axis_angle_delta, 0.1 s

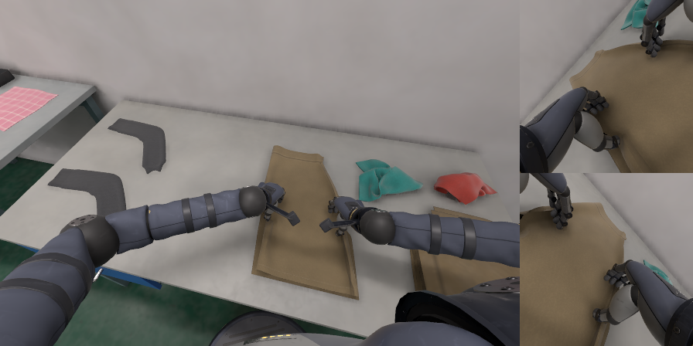R 380 -308 818, 2 -1 -100, 99 -17 2, 60, tips 15 9 124, 21 84 125, 4 84 125, -12 85 122, -28 87 109. L 462 -132 818, 2 -2 -100, -77 64 -3, 60, tips 15 -9 125, 21 -84 125, 4 -85 125, -12 -85 122, -27 -87 109. Base. Head -12 52. Camera 123 -15 1457, 60 -13 -79, -21 -98 0

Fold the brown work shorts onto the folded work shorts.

right position: 0.0 0.0 -0.3; rotation: 0.00 -1.00 0.06 0.1; gripper: 5.2; thumb: 0.0 0.4 0.0; index: 0.0 -0.5 0.0; middle: 0.0 -0.4 0.0; ring: 0.0 -0.5 0.0; little: 0.0 -0.4 0.0
left position: 0.1 0.0 -0.2; gripper: 5.3; thumb: 0.0 -0.4 0.0; index: 0.0 0.4 0.0; middle: 0.0 0.4 0.0; ring: 0.0 0.5 0.0; little: 0.0 0.5 0.0
base: 0.0 0.0 0.0
head: 0.1 0.0
